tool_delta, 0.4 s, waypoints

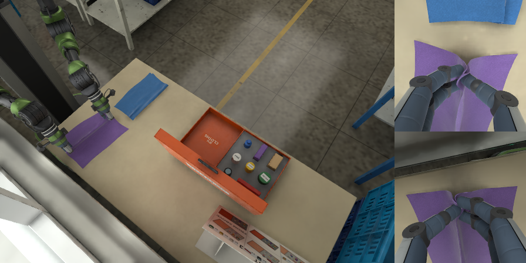R -563 1112 488, -1 100 1, -73 -2 68, 0, tips 0 -7 144, 12 4 145, -12 4 146. L -413 1112 653, -2 100 1, 75 2 -67, 0, tips 0 9 145, 12 -4 147, -12 -2 147. Base. Camera 1964, 1 89 46, 100 -1 0

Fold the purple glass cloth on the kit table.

R502529463499500499500t500518490i500487493m500485493 L500470464502500499501t500478489i500518491m500518490 B500500500
